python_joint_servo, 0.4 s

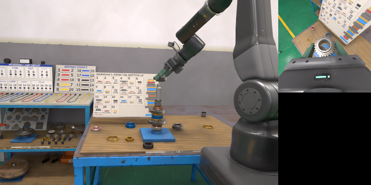R joints -17 21 95 48 35 110, 543 199 323, 43 57 -70, 80 -60 0, 70. Torso joints 484. Base. Camera -460 409 403, 98 -10 -16, -10 -99 3
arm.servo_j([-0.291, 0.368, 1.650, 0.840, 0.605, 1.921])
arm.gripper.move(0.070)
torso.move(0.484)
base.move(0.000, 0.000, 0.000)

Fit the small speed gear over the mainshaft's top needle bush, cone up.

arm.servo_j([-0.321, 0.357, 1.678, 0.851, 0.576, 1.924])
arm.gripper.move(0.059)
